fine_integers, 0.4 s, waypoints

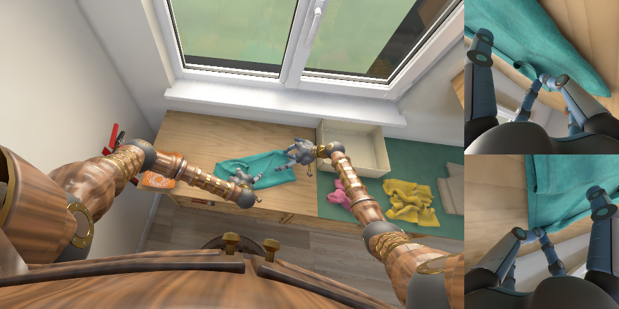R 688 -208 879, 28 57 -78, 34 70 63, 0, tips 0 -7 177, 115 0 177, -4 6 182, -116 0 177. L 508 42 887, 62 17 -77, -74 -21 -64, 0, tips 0 7 179, 121 0 176, 0 -11 180, -116 0 177. Base. Camera 101 8 1896, 46 7 -88, 15 -99 0
68787,-20829,87862,6401,27518,9780,0,0,-672,17740,11533,3,17737,-363,637,18150,-11581,20,17737,50824,4168,88729,-20171,15326,-5570,0,0,697,17928,12059,0,17557,-13,-1148,18042,-11599,-14,17706,0,0,0

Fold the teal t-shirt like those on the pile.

68791,-20908,87861,6136,27553,9980,0,0,1663,16039,11525,2,17743,-28,-3544,14869,-11574,19,17742,50617,4127,88381,-20139,15317,-5574,0,0,-2056,16026,12042,0,17567,-16,2910,14908,-11562,-14,17723,-2,-7,3
